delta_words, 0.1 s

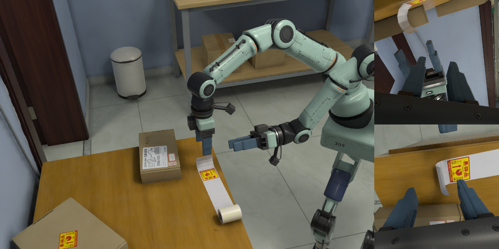R 10 785 944, 0 100 0, 26 0 -97, 64. L 109 774 920, -97 0 -26, 23 -47 -85, 35. Camera 875, -3 60 80, 100 6 0

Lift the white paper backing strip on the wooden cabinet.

R right 1 down 24 near 7 tipaway 0 close 34 L right 0
